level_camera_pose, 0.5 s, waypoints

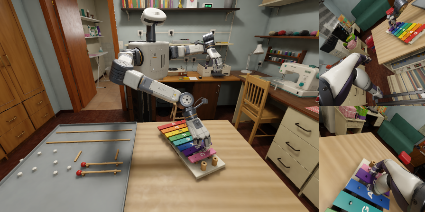R 193 467 515, 11 99 5, 42 0 -91, 26, tips 15 27 124, 23 67 125, 7 67 125, -10 43 56, -22 42 51. L 360 224 1016, 0 100 0, -26 0 96, 96, tips 15 12 123, 21 -106 124, 4 -106 125, -13 -107 122, -28 -104 102. Base. Camera 533, 0 45 89, 100 1 0
R548617379511599505542500409026t500500500i500500500m500500500r500500500l500500500 L590556504500600500474500596096t500500500i500500500m500500500r500500500l500500500 B500500500

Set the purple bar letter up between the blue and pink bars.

R548617379511599505542500409033t500495500i500504500m500504500
